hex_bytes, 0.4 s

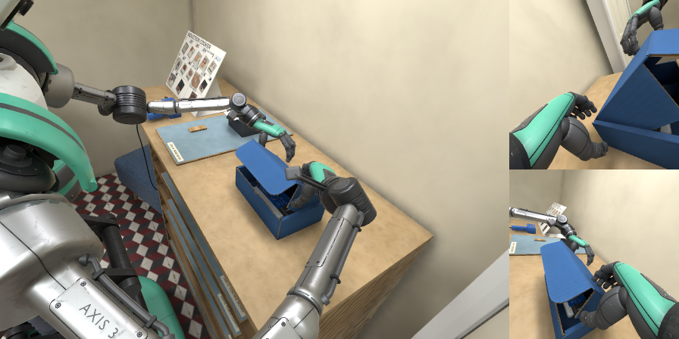R 138 427 479, -29 88 38, 27 -31 91, 60, tips 15 10 124, 21 86 125, 4 83 125, -12 85 121, -27 87 109. L 112 503 712, 26 90 -36, -89 37 28, 59, tips 15 -10 124, 21 -84 125, 4 -84 125, -12 -84 121, -28 -87 109. Base. Camera 1366, 5 61 79, 100 -7 0

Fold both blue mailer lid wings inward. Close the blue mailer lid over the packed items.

8467D67ACA95730A086548008008007F97F27FD80080080080080080080080080085385183D7D97F77F1612800800800800800800800800800800800800800800800800800800
